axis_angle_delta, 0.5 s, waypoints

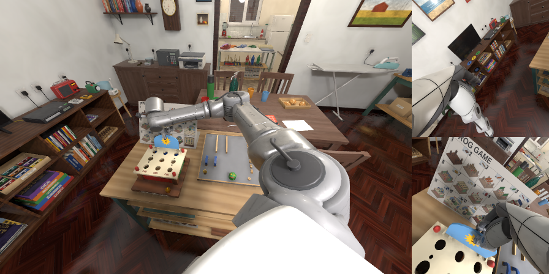R 705 -277 190, -12 17 -98, 63 -75 -21, 1, tips 17 41 134, 25 58 136, 7 58 135, -11 40 67. L 352 420 492, -1 0 -100, -97 -26 1, 104, tips 9 10 133, 25 -112 135, 6 -113 135, -11 -113 131. Base. Head -42 42. Camera 116 -55 718, 55 -50 -67, -67 -74 0

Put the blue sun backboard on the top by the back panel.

right position: -0.9 1.1 -0.2; rotation: -0.76 -0.65 0.00 10.1; gripper: 0.0; thumb: 0.3 1.5 -0.5; index: -0.2 -0.7 -0.3; middle: 0.0 -0.7 -0.3
left position: 0.1 -0.1 0.0; rotation: 0.12 -0.17 -0.98 0.3
base: 0.0 0.0 0.0
